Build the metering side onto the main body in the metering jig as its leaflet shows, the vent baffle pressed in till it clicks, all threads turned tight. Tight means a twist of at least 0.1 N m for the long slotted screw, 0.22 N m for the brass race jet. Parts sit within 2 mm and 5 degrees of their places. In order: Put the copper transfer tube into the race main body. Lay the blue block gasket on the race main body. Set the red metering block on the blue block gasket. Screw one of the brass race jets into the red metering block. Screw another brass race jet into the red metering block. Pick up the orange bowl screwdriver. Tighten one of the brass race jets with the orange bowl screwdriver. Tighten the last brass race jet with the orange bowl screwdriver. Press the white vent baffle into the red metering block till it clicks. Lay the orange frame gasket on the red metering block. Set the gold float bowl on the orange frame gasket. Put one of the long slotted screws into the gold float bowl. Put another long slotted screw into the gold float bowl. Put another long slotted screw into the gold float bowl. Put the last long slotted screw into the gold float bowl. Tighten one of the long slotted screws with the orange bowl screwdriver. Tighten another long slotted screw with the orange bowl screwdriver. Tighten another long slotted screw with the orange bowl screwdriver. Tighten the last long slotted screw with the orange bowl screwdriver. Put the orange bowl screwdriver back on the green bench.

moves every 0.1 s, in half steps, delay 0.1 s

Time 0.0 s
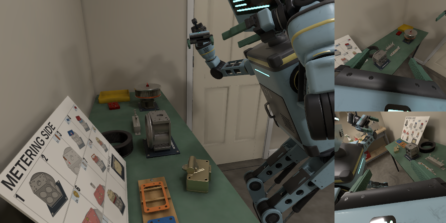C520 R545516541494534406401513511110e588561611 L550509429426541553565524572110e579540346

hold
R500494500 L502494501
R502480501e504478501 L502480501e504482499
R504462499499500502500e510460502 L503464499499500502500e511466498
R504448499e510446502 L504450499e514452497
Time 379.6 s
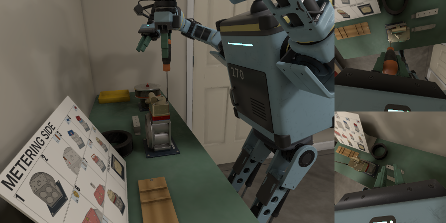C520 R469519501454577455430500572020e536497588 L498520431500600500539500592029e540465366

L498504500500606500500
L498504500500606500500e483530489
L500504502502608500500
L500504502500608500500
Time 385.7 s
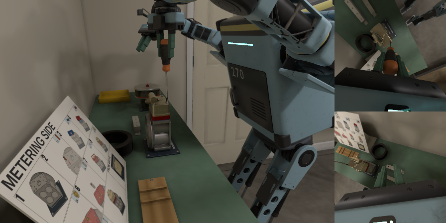C520 R469518501454576455430500572020e536497588 L498520431499600500566501425029e532481363

L502502502498602500500
L500496500500556500500
L500488498500500498500
L500488500502442498500
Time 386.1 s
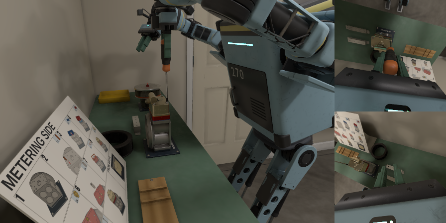C520 R469519501454577455430500572020e536497588 L498520431499600500518500402029e530483364

L500494502502400500500e512474501
L498498500500384500500
L500498500500382498500e516468501
L500500500502382498500
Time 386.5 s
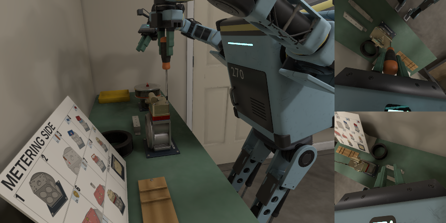C520 R469518501454576455430500572020e536497588 L498519431500600500579500438029e533477364

L500500500502380500500
L500498500502382500500e520466503
L500500502500382500500
L502498502500382500500
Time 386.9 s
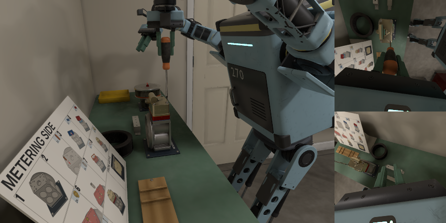C520 R469518501454576455430500572020e536497588 L498519431500600500597500523029e537470365

L502500502502380500500
L500498500502380500500e522468508
L500500500502382498500
L500498502502382498500e523464518
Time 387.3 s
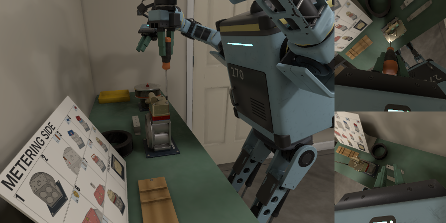C520 R469518501454576455430500572020e536497588 L498519431499600500543500590029e541464367

L500500502500388500500
L500500502500430500500
L502504502500476500500
hold
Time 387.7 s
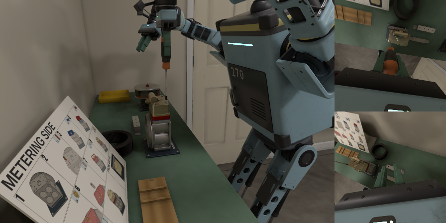C520 R469518501454576455430500572020e536497588 L498519432499600500480500598029e544459370

L500500500500500500500
L500498500
hold
hold
L500502498500496500500
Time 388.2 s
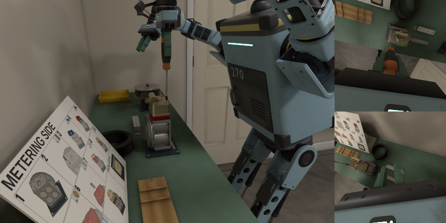C520 R469518501454576455430500572020e536497588 L498519432499600500480500598029e544459370

L500504496500494500500
L500506496500496500500
L500506498
L502504496
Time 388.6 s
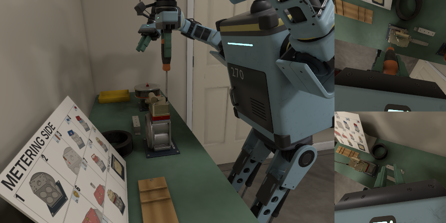C520 R469518501454576455430500572020e536497588 L498520431499600500477499597029e544459369

L503504492
L503504488
L503504486
hold
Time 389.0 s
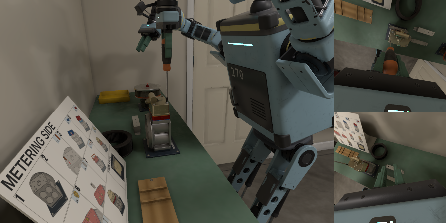C520 R469519501454576455430500572020e536497588 L499520430499600502477498597029e545460367

hold
L500506502494506498500
L500506506494514498500
L500506506496524500500
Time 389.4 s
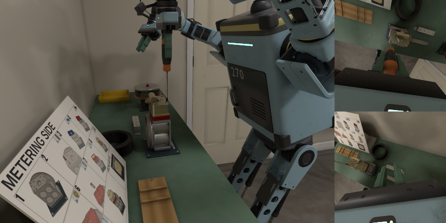C520 R469519501454577455430500572020e536497588 L498520430499600501481499598029e544460367

L500504502498536500500
L498504500500566500500
L498504500500592500500e483526487
L498504500500604500500
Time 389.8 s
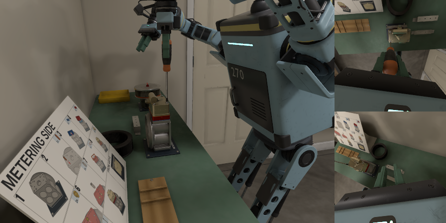C520 R469518501454576455430500572020e536497588 L498520431500600500527500596029e541464366

L498504500500606500500
L498504500500608500500
L498504500500608500500e485528491
L500504502500608500500
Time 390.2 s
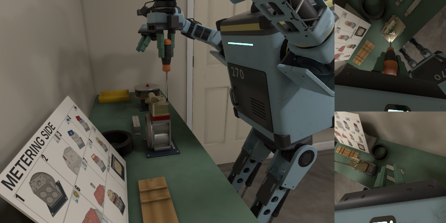C520 R469518501454576455430500572020e536497588 L498520431500600500588500548029e537470364

L500504502500606500500
L500504502500606500500
L500504502500608500500e486526495
L500504502500608500500
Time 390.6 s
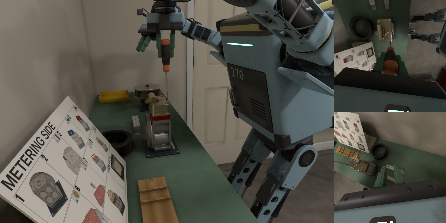C520 R469519501454577455430500572020e536497588 L498520431499600500596501471029e534476364

L502504502500608500500
L502504500500606500500
L500502500500598500500e490520499
L500496500500554498500
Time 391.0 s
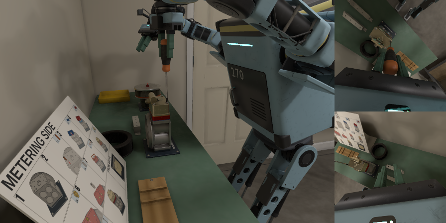C520 R469518501454576455430500572020e536497588 L498520431499600500549501413029e532481363

L500488500500498498500
L500488500500442498500
L500494500500402500500
L500500500500384500500e514470503
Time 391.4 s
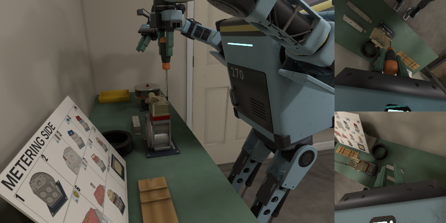C520 R469518501454576455430500572020e536497588 L498519431500600500575500434029e533478364

L500500500502382500500
L500498502502382500500
L500500502502382498500e520466505
L500498502502380498500
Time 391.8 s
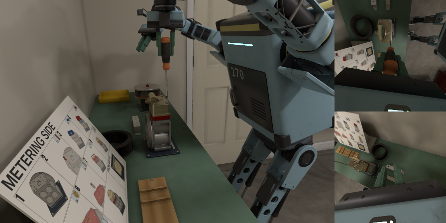C520 R469519501454577455430500572020e536497588 L498519431500600500598500517029e536472365

L500498500500380500500
L500500500500382500500
L500500502502382500500
L502498502502380500500e523464514
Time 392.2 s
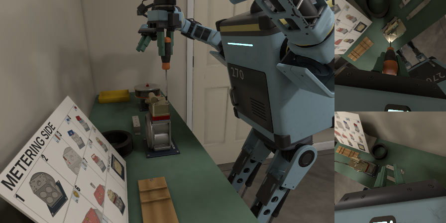C520 R469518501454576455430500572020e536497588 L498519431499600501548500588029e540465366

L502498502500382498500
L500498502500382498500
L500502502502388500500e523468522
L500502500502430500500
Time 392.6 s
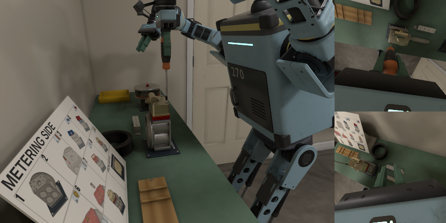C520 R469519501454577455430500572020e536497588 L498519432499600500463499593029e545458371

L500502500500476500500
hold
hold
hold
L502502498500498500500
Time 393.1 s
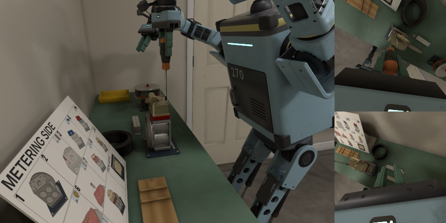C520 R469518501454576455430500572020e536497588 L498519432499600500453499588029e546457371

L502506496
L500506496500498500500
L500506498
L502504496
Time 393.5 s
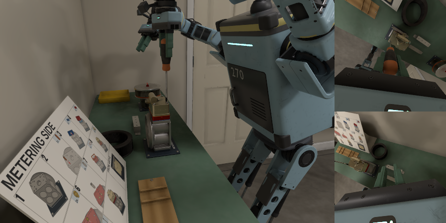C520 R469518501454576455430500572020e536497588 L498520431499600500452499588029e546457371

L505504492
L505504490
L505504488
L505504490
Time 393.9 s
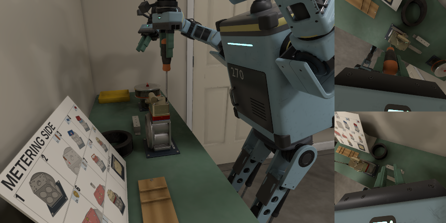C520 R469519501454576455430500572020e536497588 L498520430498600502452497588029e547457368

hold
L500506502496506498500
L498506506496514498500
L498504506496524498500
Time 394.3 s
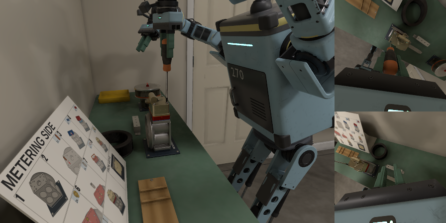C520 R469518501454577455430500572020e536497588 L499520430499600501455498589029e546458369

L498504502498538500500
L500504500500566500500
L498504498500594500500e481528483
L498504498500610500500
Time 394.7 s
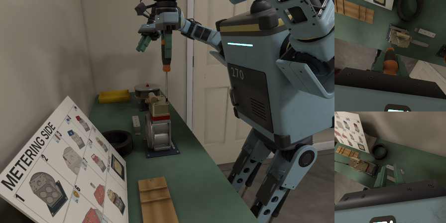C520 R469518501454576455430500572020e536497588 L498520431499600500492500600029e543462368

L498504500500612500500
L498504500500612500500e481530489
L498504500500612500500
L500504500500612500500
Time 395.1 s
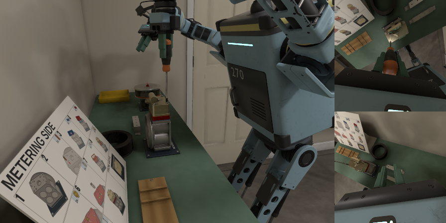C520 R469518501454576455430500572020e536497588 L498520431500600500568500573029e539468365

L500504500500612500500
L500504500500612500500e484528493
L500504500500610500500
L500504500500612500500
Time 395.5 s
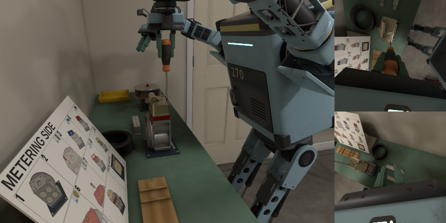C520 R469518501454576455430500572020e536497588 L498521431499600500600501499029e535474364

L500504500498612500500
L500504500498612500500e486526499
L500504500498612500500
L500504500498612500500
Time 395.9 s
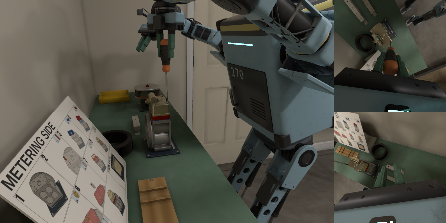C520 R469519501454577455430500572020e535497588 L498521431499600500566501425029e532480363

L500502500498602500500
L500496498500556500500e498506500
L500488498500500500500
L500488500500442500500
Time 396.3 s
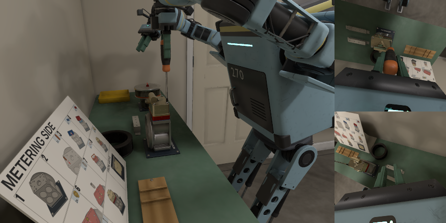C520 R469518501454576455430500572020e536496588 L498520431499600501518501402029e531482363

L500498500500402498500
L498498500500386500500e514470501
L498498500502382500500
L500498500502380500500
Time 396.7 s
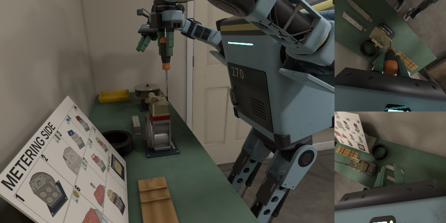C520 R469519501454577455430500572020e535497588 L497519431500600500579500438029e533477364

L502494500502380500500e518466505
L502500502502382498500
L500500502502382498500
L500502500502382500500e518470507
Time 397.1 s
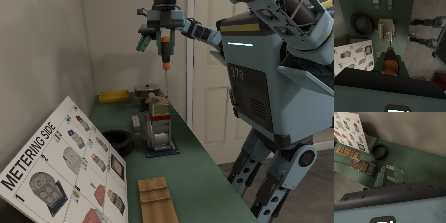C520 R469518501454576455430500572020e536497588 L498519431500600500597500523029e537471365

L500498502500382500500
L502498502500382500500
L502500502502380500500e523464514
L502500502502380500500
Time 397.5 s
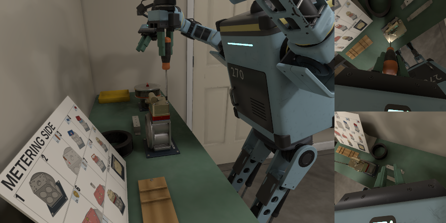C520 R469518501454576455430500572020e536497588 L498519432499600500543500590029e541463367

L500498502502390498500
L500502500500432498500
L500502500500476500500
L500502500
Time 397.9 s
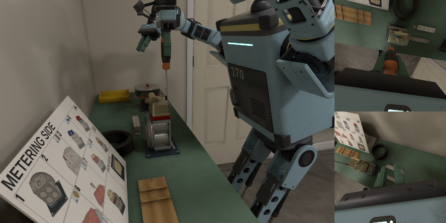C520 R469518501454576455430500572020e536497588 L498519432500600500480500598029e544459369

hold
L500500500500500500500
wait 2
L502502498500498500500
L502504496
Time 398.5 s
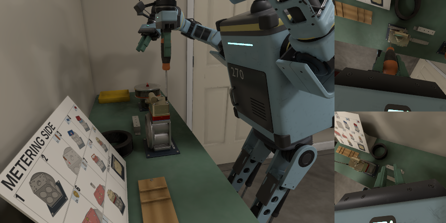C520 R469518501454576455430500572020e536497588 L498519432499600500479500598029e544459369

L502504496500498500500
L500506498
L500504496
L503504492
